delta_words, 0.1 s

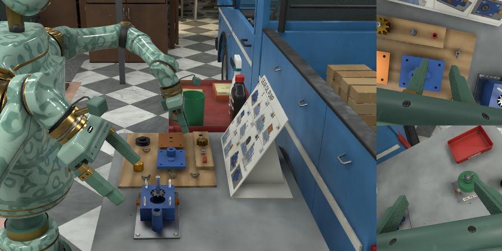R -109 418 719, 68 73 0, -12 12 -99, 110. L -4 608 1371, 32 95 0, -2 0 -100, 35. Base. Camera 763, 0 40 92, 100 -1 0

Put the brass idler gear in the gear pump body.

R right 0 tipaway 0 L right 23 away 63 tipaway 1 ccw 4 tipright 1
